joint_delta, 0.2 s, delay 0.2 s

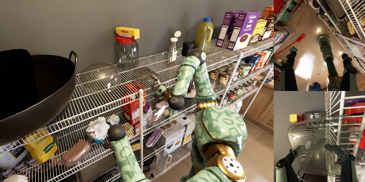R joints 161 18 -124 135 -106 116 129, 318 -149 1746, 70 -71 5, 3 -4 -100, 46, tips 0 -42 96, 0 15 91. L joints 102 46 -86 97 -80 101 -38, 399 169 1545, 0 0 -100, 0 -100 0, 83, tips 0 50 96, 0 -49 97. Torso joints 855. Camera 244 457 2122, 21 -79 -57, -97 -24 -2

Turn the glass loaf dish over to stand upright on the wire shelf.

R518517517472511487448485t500534499i500469487 L500500500501500500500500
